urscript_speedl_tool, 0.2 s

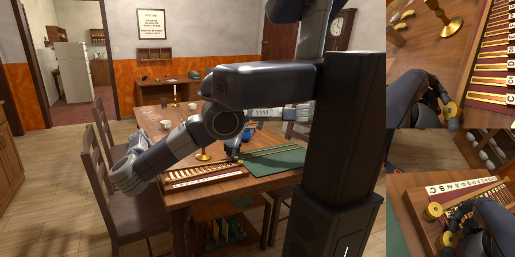R 208 567 1010, -1 100 0, -58 -1 -81, 10, tips 18 28 107, 22 63 108, 7 43 69, -10 40 61, -21 40 56. L -156 568 906, 0 100 -1, -49 0 -87, 10, tips 19 -29 106, 18 -64 108, 7 -44 70, -9 -40 62, -21 -39 55. Base. Camera 1375, -1 36 93, 100 1 0

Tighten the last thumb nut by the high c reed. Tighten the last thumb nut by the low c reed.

speedl(in_tool([0.002, -0.001, -0.001, 0.00, 0.00, 0.69]), a=5) # right
rq_move(255) # right
set_thumb([0.000, 0.000, 0.000]) # right
set_index([0.000, 0.000, 0.000]) # right
set_middle([0.000, 0.000, -0.009]) # right
set_ring([0.000, 0.000, -0.006]) # right
set_little([-0.001, 0.000, -0.006]) # right
speedl(in_tool([0.003, -0.002, -0.001, -0.01, -0.03, 1.24]), a=5) # left
rq_move(255) # left
set_thumb([0.000, 0.000, 0.000]) # left
set_index([0.000, 0.000, 0.000]) # left
set_middle([0.000, 0.000, -0.014]) # left
set_ring([0.000, 0.001, -0.007]) # left
set_little([-0.001, -0.001, -0.006]) # left
set_base([0.001, 0.000, 0.00])
